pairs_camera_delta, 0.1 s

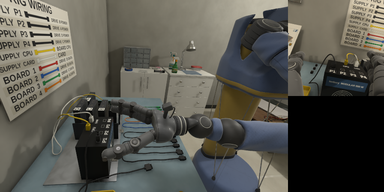R -84 83 367, -99 -5 -16, -11 -53 84, 152, tips 0 -92 177, 15 90 178, -15 90 178. Base. Camera 1231, 7 -91 -41

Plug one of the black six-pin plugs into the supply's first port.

position x=-2 y=-2 z=-3 rotation rx=+0.3 ry=+4.9 rz=-3.4 grip=-16 thumb thumb_x=+0 thumb_y=+13 thumb_z=+0 index index_x=+0 index_y=-12 index_z=+0 middle middle_x=+0 middle_y=-12 middle_z=+0 | base forward=+0 left=+0 turn_left=+0.0
